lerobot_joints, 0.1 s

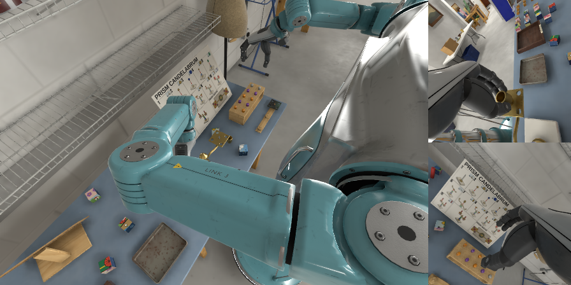R joints 7 66 -12 129 44 -72 42, 400 -340 362, 0 0 -100, 100 0 0, 72, tips 15 3 124, 24 90 125, 6 90 125. L joints 80 13 -111 78 90 -102 -170, 395 154 254, 0 0 -100, 53 -85 -1, 20, tips 14 -28 124, 24 -63 125, 6 -63 125. Torso joints 500. Base. Camera 145 347 875, 31 -46 -83, -85 -52 -3
{"right_j1.pos": 7.1, "right_j2.pos": 65.9, "right_j3.pos": -11.7, "right_j4.pos": 128.9, "right_j5.pos": 43.7, "right_j6.pos": -72.5, "right_j7.pos": 41.6, "right_grip.pos": 75, "right_thumb_x.pos": 15.0, "right_thumb_y.pos": 3.5, "right_thumb_z.pos": 124.5, "right_index_x.pos": 23.9, "right_index_y.pos": 90.0, "right_index_z.pos": 125.3, "right_middle_x.pos": 6.0, "right_middle_y.pos": 90.0, "right_middle_z.pos": 125.2, "left_j1.pos": 79.7, "left_j2.pos": 12.7, "left_j3.pos": -110.8, "left_j4.pos": 77.7, "left_j5.pos": 89.6, "left_j6.pos": -101.7, "left_j7.pos": -170.4, "left_grip.pos": 21, "left_thumb_x.pos": 13.8, "left_thumb_y.pos": -27.9, "left_thumb_z.pos": 124.0, "left_index_x.pos": 24.0, "left_index_y.pos": -62.8, "left_index_z.pos": 124.8, "left_middle_x.pos": 5.9, "left_middle_y.pos": -63.1, "left_middle_z.pos": 125.2, "t1.pos": 499.6, "forward.pos": 0.0, "left.pos": 0.0, "turn_left.pos": 0.0}

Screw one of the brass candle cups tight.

{"right_j1.pos": 7.3, "right_j2.pos": 65.7, "right_j3.pos": -11.8, "right_j4.pos": 128.8, "right_j5.pos": 43.7, "right_j6.pos": -72.6, "right_j7.pos": 41.6, "right_grip.pos": 75, "right_thumb_x.pos": 15.1, "right_thumb_y.pos": 3.6, "right_thumb_z.pos": 124.5, "right_index_x.pos": 23.8, "right_index_y.pos": 89.8, "right_index_z.pos": 125.2, "right_middle_x.pos": 6.0, "right_middle_y.pos": 89.6, "right_middle_z.pos": 125.2, "left_j1.pos": 79.6, "left_j2.pos": 12.7, "left_j3.pos": -110.8, "left_j4.pos": 77.7, "left_j5.pos": 89.5, "left_j6.pos": -101.7, "left_j7.pos": -170.4, "left_grip.pos": 6, "left_thumb_x.pos": 15.8, "left_thumb_y.pos": -36.2, "left_thumb_z.pos": 122.3, "left_index_x.pos": 23.3, "left_index_y.pos": -58.7, "left_index_z.pos": 123.6, "left_middle_x.pos": 6.0, "left_middle_y.pos": -58.8, "left_middle_z.pos": 123.3, "t1.pos": 499.6, "forward.pos": 0.0, "left.pos": 0.0, "turn_left.pos": 0.0}
